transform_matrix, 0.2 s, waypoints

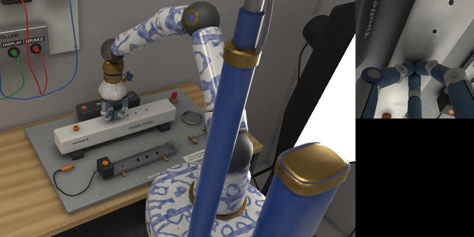R 534 107 940, 0 -1 -100, -100 3 0, 3, tips 0 -9 146, 8 4 145, -9 5 146. Base. Camera -475 548 1797, 65 -46 -61, -50 -86 11
matrix: -0.028 -1.000 -0.001 0.534 -1.000 0.028 -0.010 0.107 0.010 0.000 -1.000 0.940; gripper: 0.003; thumb: 0.000 -0.009 0.146; index: 0.008 0.004 0.145; middle: -0.009 0.005 0.146
base: 0.000 0.000 0.000

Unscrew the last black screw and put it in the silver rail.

matrix: 0.016 -1.000 0.003 0.534 -1.000 -0.016 -0.008 0.107 0.008 -0.003 -1.000 0.945; gripper: 0.000; thumb: 0.000 -0.007 0.145; index: 0.004 0.002 0.143; middle: -0.004 0.002 0.144
